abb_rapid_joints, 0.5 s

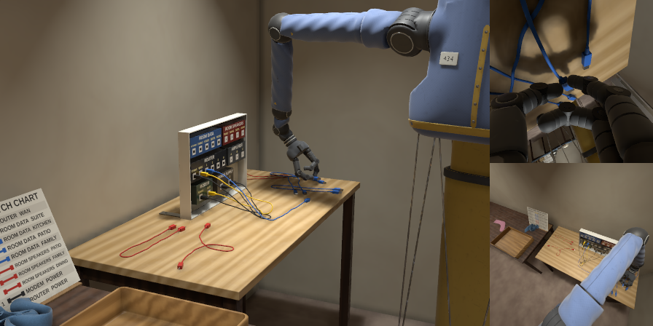R joints -31 96 -83 81 10 50 -71, -167 -816 873, -24 59 -77, -88 21 43, 0, tips 0 -24 168, 15 2 172, -15 -25 119. Torso joints 916. Base. Camera 1989 821 1573, -70 -68 -23, -69 72 0
MoveAbsJ [-31.2,95.7,-83.3,81.0,10.2,50.0,-70.6], vmax, fine, tool0;
g_MoveTo 0.0;
Set_thumb [0.0,-24.3,168.3];
Set_index [15.2,2.3,172.3];
Set_middle [-15.2,-25.4,118.8];
Set_torso [915.7];
Set_base [0.0,0.0,0.0];

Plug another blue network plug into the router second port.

MoveAbsJ [-19.3,99.0,-100.9,82.5,40.7,53.6,-33.6], vmax, fine, tool0;
Set_thumb [0.0,-9.4,162.5];
Set_index [15.2,-22.5,155.6];
Set_middle [-15.2,-25.4,118.6];
